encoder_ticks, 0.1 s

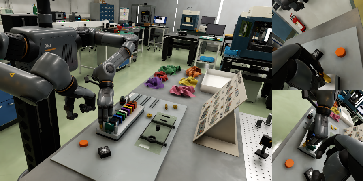R joints 81 96 -91 100 -39 63 99, 488 -260 190, 0 0 -100, 10 99 0, 15, tips 18 25 108, 26 68 109, 6 44 75, -13 40 67. L joints 81 45 -92 121 43 -45 60, 469 -105 83, 3 -4 -100, -59 80 -5, 0, tips 17 -35 123, 25 -60 125, 6 -44 122, -14 -43 56. Torso joints 653. Base. Camera 888 -692 545, -38 83 -40, 89 44 7
2970,3141,1009,3184,1606,2770,3179,15,18,25,108,26,68,109,6,44,75,-13,40,67,2965,2556,1001,3421,2536,1535,2727,0,17,-35,123,25,-60,125,6,-44,122,-14,-43,56,653,0,0,2048

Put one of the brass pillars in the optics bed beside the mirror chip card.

2970,3141,1009,3183,1607,2770,3178,15,18,24,108,26,68,109,6,44,76,-13,40,67,2958,2552,998,3415,2526,1537,2728,0,18,-39,122,25,-56,124,6,-43,121,-13,-43,57,653,0,0,2048
